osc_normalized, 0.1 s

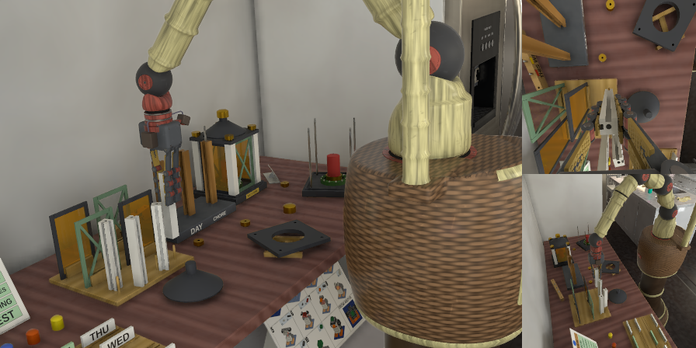R 617 182 185, 1 0 -100, -100 -5 -1, 22. Base. Camera -476 1175 697, 60 -74 -31, -79 -61 -7

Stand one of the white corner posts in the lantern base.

[-0.002, 0.001, 0.123, 0.000, 0.000, 0.000, 0.85, 0.000, 0.000, 0.000]
